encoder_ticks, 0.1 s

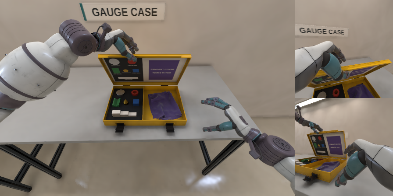R joints 0 58 3 123 -28 7 110, 583 -283 107, 49 68 -55, 75 1 66, 111, tips 21 -8 153, 30 123 155, 5 123 154. L joints 83 46 -46 114 51 -56 68, 783 64 326, 21 -64 -74, -97 -1 -26, 43, tips 21 -26 153, 30 -89 155, 6 -90 155. Torso joints 453. Base. Head 0 45. Camera 211 0 593, 71 0 -70, 0 -100 0
2052,2709,2082,3451,1731,2124,3297,111,21,-8,153,30,123,155,5,123,154,2993,2568,1522,3348,2629,1412,2825,43,21,-26,153,30,-89,155,6,-90,155,453,0,0,2048,2048,2556

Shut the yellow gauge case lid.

2052,2710,2081,3451,1731,2123,3297,111,21,-8,153,30,123,155,5,123,154,2912,2606,1540,3442,2532,1453,2866,42,22,-27,153,30,-90,155,6,-88,155,453,0,0,2048,2048,2555
